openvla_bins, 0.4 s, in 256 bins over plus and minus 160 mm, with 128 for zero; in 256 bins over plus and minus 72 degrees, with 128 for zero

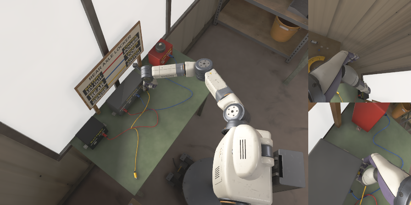R -56 -90 1634, -34 66 68, 60 -41 69, 8, tips 13 35 124, 23 59 125, 6 57 125, -10 42 56, -22 41 51. L -105 388 811, -68 -48 55, 53 -84 -7, 96, tips 15 12 123, 21 -106 124, 4 -106 125, -13 -107 122, -28 -104 102. Base. Camera 2265, -4 -40 -92

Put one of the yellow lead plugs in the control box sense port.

122 126 128 128 128 128 0 128 128 128 128 128 128 128 128 128 128 128 128 128 128 128 128 128 128 128 128 128 255 128 128 128 128 128 128 128 128 128 128 128 128 128 128 128 128 128 128
